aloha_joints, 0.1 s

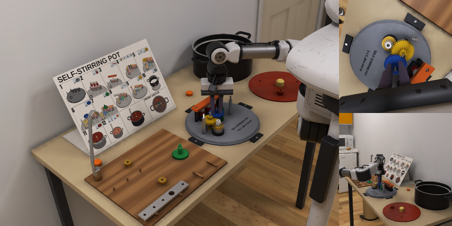R joints 63 95 -80 123 100 -96 102, 640 -5 79, 0 0 -100, 66 75 0, 15. Torso joints 540. Base. Camera -193 831 835, 67 -50 -54, -63 -78 -6
[1.092, 1.663, -1.391, 2.138, 1.746, -1.668, 1.782, 0.14, 0.540, 0.000, 0.000, 0.000]

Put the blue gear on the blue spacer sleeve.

[1.088, 1.667, -1.393, 2.139, 1.744, -1.671, 1.787, 0.27, 0.540, 0.000, 0.000, 0.000]
